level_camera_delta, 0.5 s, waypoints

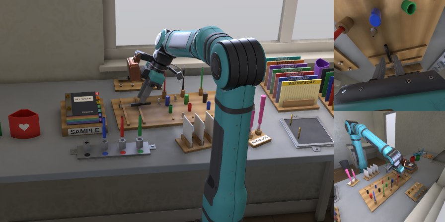R -56 993 1707, -41 91 -9, 22 0 -98, 23. Camera 1047, 2 52 85, 100 -3 0

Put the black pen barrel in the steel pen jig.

R499517500500500500500
